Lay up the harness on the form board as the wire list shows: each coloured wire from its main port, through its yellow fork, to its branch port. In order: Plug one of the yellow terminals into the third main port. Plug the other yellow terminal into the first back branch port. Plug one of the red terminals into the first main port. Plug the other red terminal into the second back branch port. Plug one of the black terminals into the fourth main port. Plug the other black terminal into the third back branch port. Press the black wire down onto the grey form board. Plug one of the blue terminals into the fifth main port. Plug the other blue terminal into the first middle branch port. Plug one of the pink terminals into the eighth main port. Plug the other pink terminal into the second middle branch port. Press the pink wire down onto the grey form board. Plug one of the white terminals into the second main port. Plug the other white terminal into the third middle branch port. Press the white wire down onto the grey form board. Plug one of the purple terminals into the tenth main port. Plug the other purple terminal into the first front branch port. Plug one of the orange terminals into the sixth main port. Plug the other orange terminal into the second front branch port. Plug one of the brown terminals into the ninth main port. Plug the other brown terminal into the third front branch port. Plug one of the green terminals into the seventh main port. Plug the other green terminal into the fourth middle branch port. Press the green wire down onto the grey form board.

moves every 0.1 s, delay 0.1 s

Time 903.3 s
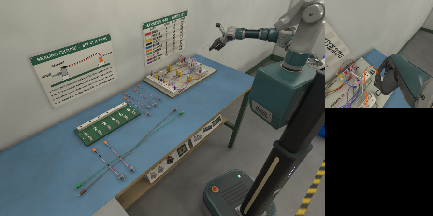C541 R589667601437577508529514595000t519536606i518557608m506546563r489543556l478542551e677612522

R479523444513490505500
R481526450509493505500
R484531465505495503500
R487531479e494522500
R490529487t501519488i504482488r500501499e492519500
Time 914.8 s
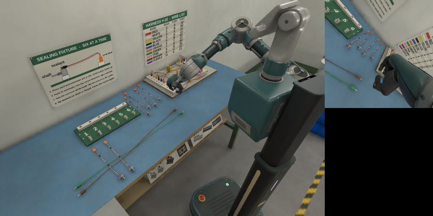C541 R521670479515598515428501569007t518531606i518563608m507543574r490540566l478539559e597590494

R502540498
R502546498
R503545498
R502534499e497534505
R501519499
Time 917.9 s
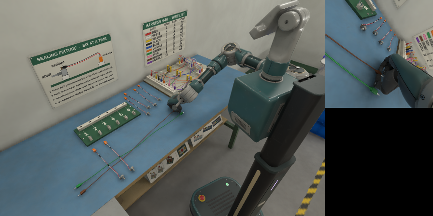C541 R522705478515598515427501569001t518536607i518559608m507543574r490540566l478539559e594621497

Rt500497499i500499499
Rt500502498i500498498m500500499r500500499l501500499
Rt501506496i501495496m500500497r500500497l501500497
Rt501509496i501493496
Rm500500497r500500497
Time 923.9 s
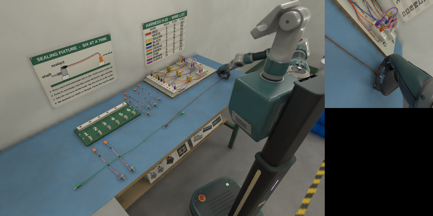C541 R616704567517598514433501574009t517530606i518564608m507544572r490540562l478539557e679616496

Rr500500502
Rm500500501l500500502
Rr500501501
Rr500501501
hold
hold
hold
R499499498
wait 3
R500483497
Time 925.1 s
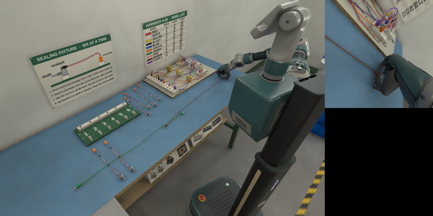C541 R616704567517598514433501574009t517530606i518564608m507544574r490540566l478539560e679616496

R501465497
R502445497
R502438495
R498434491
R491439484499500500500
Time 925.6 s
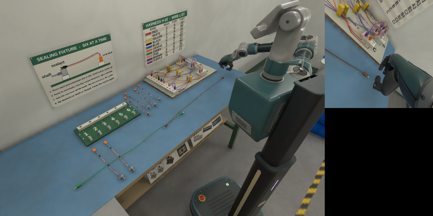C541 R616679565516598514433501574009t517530606i518564608m507544574r490540566l478539560e687608491

R476456471497499501500e501485497
R463477458496498503500e496488501
R455492451495497503500e492493505
R455499449495498504500e487495508
R454501449495498504500e484495510
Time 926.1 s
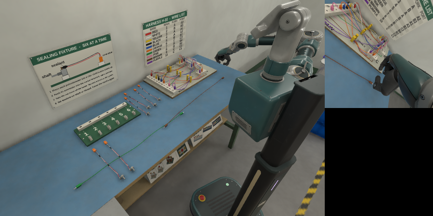C541 R599667546511599508431502572009t517530606i518564608m507544574r490540566l478539560e684603492

R454502449495497504500e480495512
R454501449495497504500e476495513
R454501449495497504500e472495514
R454501449495498504500e470494514
R455501449495498504500e465497515
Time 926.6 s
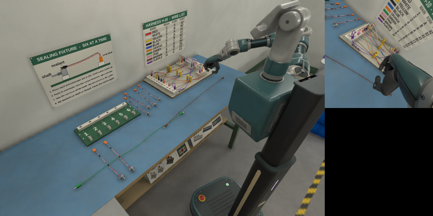C541 R575668521504600501428502569009t517530606i518564608m507544574r490540566l478539560e671600499

R455501449494498504500e462497514
R454501449494497504500e457497513
R454502449495497504500e453498511
R454501448495497505500
R455501449495498505500
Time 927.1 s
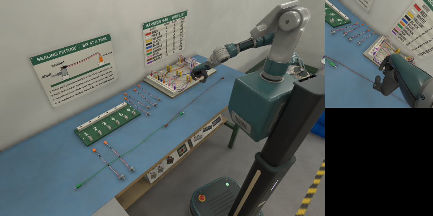C541 R551668496497600492425503566009t517530606i518564608m507544574r490540566l478539560e649599505

R455501449495498504500e448506505
R455503450495498504500e445505501
R455506450495497504500e445510498
R457515451495497505500e448519496
R460526454495497505500e451527494
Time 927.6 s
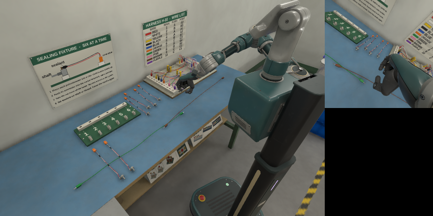C541 R528671472491598484422503562009t517530606i518564608m507544574r490540566l478539560e621603506

R465538459495498505500
R470544464495498505500
R477542471496498504500
R482534478497498503500e480533491
R490520487498499502500e490517495
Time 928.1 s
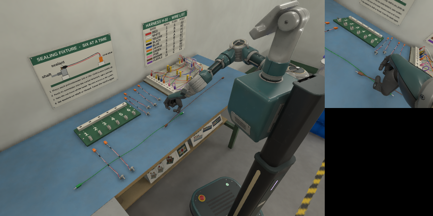C541 R513691456485596476419502559009t517530606i518564608m507544574r490540566l478539560e603622502

R497508495
R500501500500500501500
hold
hold
hold
hold
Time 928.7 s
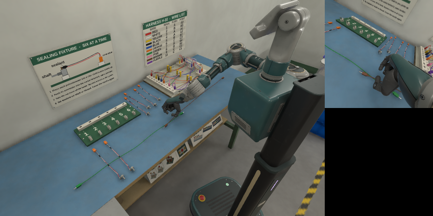C541 R512693455484595475419502559009t517530606i518564608m507544574r490540566l478539560e603624501

R501500500
hold
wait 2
R496504490
R491509482501500499500
R487512475502500499500
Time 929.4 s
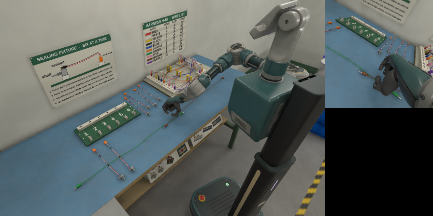C541 R512694453484595475419502559009t517530606i518564608m507544574r490540566l478539560e600626500

R486513474
R487513473502501499500e478523483
R487513474502501499500e483534482
R488514477e488538482
R491515481501500500500e493535484
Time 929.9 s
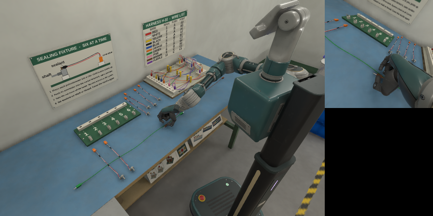C541 R505700441486597478419502559009t517530606i518564608m507544574r490540566l478539560e590639492

R495514489501500500500e498527488
R498512496e503521493
R500507499
hold
Ri499500500
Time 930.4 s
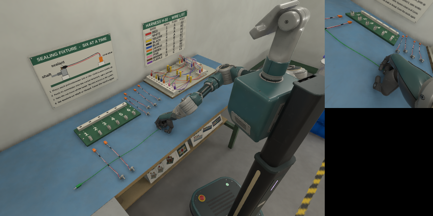C541 R503706437486597479419501559009t517530606i518564608m507544574r490540566l478539560e590647488

Rt500499501
Ri499499500
R500500502499500500500
R499499506498500501500e509507503
R501499512496500504500e520515506
R507499516493500506500e531518511
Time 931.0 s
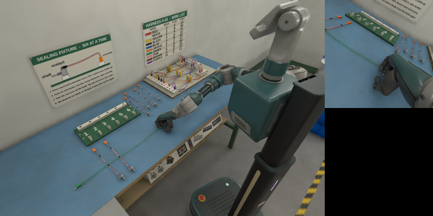C541 R502706439484596476419501559009t518530607i518563608m507544574r490540566l478539560e593650489

R512499518490500507500
R513500517489500507500
R510500513492500506500
R505501506496500503500i500501500
Rt500505499i501495500
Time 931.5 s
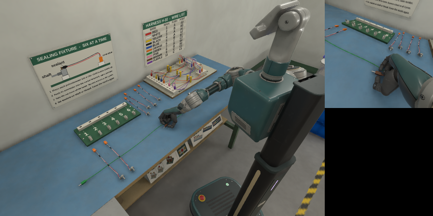C541 R507706446475590463419501559009t517530607i518564608m507544574r490540566l478539560e608655494

R499501499
hold
Rt500502500i500495500
Ri500495500
Rt500502500i500495500
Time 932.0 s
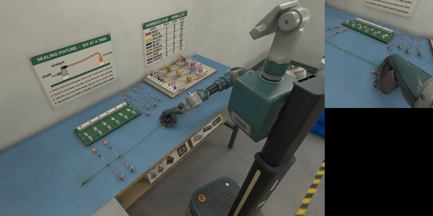C541 R507706446475590463419501559001t517534606i518557608m507544574r490540566l478539560e608655494

Rt501507496i502492495m500500499r500500499l501500499
Rt502517490i504484489m500500497r500500497l501500497
Rt503523485i505478483
Rt503519489i504481487m500500497r500500497l501500497
Rt502515491i503485490m500500497r500500497l501501497
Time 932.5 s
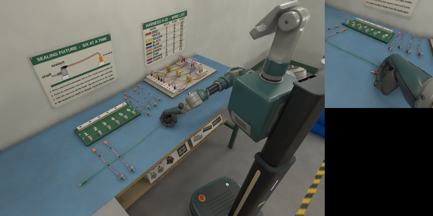C541 R507706446475590463419501559000t517535606i519556609m507544571r490540563l479539557e608655494

R500499499t501511494i502488493m500500497
R500490499m500500497r500500497l500500498
R499478500m500500497r500501497l500500498
R498469502502498500500e494477508
R498466505505496499500m500500497r500501498l500501498
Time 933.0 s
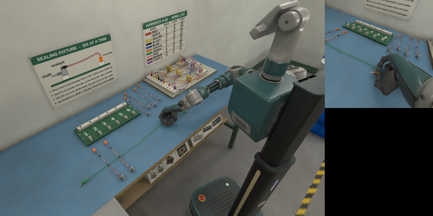C541 R507699446475590464419501558000t517536606i523555609m507544566r490541558l479540553e607651496

R497465513511491497500t502512493i498488492m500500497r500501498l500501498
R497467520516487496500t502511494i498489493
R496469525519484495500t502512493i499488492m500501498r499501499l500501499
R496472525519483495500t502511494i501488492r499501499
R496472525519483495500
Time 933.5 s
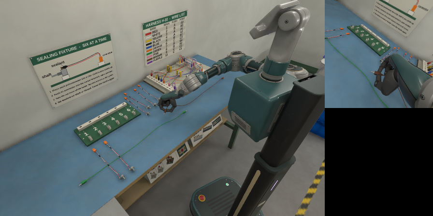C541 R506683457488598484408495538000t517535606i519555609m507545563r490542556l478541551e603629501

R496473526520483496500r500501499e497455503
R496473526520483496500
R497473526520483495500
R497472526520484495500
R496473525520484495500
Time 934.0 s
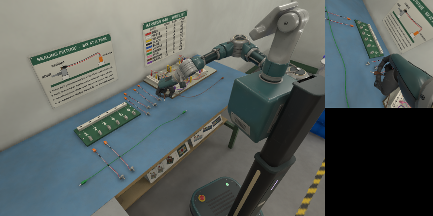C541 R504669472496599515400495507000t517536606i521555608m507545563r490543556l478541551e603609501

R496474524519484496500
R497476522518485496500
R498485515512490498500t501512494
R499494505t501511495i500489494
hold
